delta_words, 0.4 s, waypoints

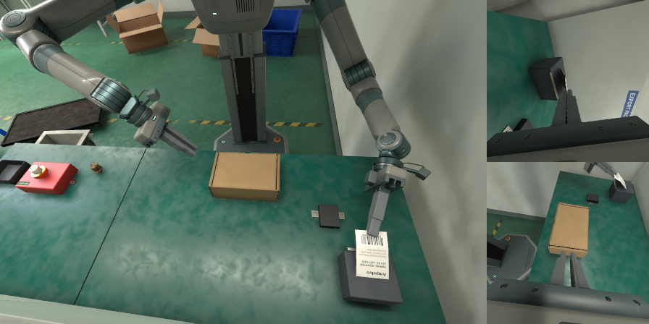R -213 544 443, 57 82 -6, -11 0 -99, 12. L 284 599 185, -41 26 -87, -3 -96 -27, 0. Base. Camera 1521, -7 81 58, 100 8 0

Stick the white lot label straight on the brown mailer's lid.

R right 0 L left 113 up 44 away 103 tipnear 3 tipleft 1 close 1 B500500500
